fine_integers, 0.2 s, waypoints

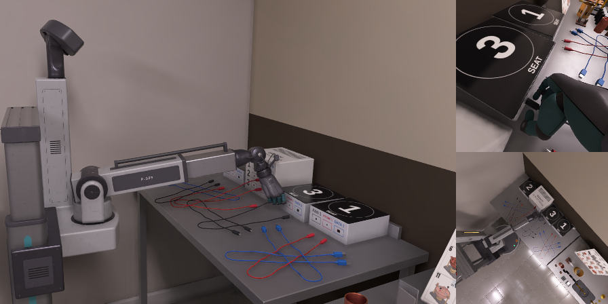R 802 -110 33, 35 33 -88, 11 -94 -31, 9, tips 17 28 104, 18 68 105, 7 36 83, -8 30 76, -18 31 68. Base. Camera -127 -1646 683, 40 89 -24, 92 -40 3
80166,-11017,3340,-27552,-699,-5299,869,1712,2798,10396,1755,6769,10506,661,3563,8258,-843,3049,7590,-1770,3134,6802,0,0,0

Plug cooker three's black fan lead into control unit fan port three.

79911,-11019,3546,-27549,-682,-5286,907,1731,2820,10409,1777,6751,10499,646,3642,8491,-851,3115,7764,-1735,3187,6961,-2,-1,0
